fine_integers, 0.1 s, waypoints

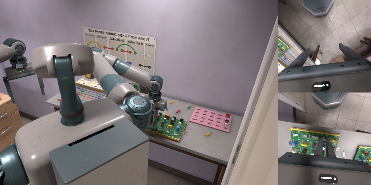R 274 -512 55, 0 0 -100, 89 46 0, 13. L 623 28 254, 0 0 -100, 0 100 0, 128. Base. Camera -440 150 837, 68 -53 -51, -61 -80 2
27412,-51188,5452,16373,26762,17,1264,62348,2833,25380,-3,-31392,-26,12800,0,0,0

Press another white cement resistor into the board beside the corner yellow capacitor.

27405,-51187,5527,16398,26761,36,0,62407,2817,25344,-4,-31403,-14,12800,8,-27,2
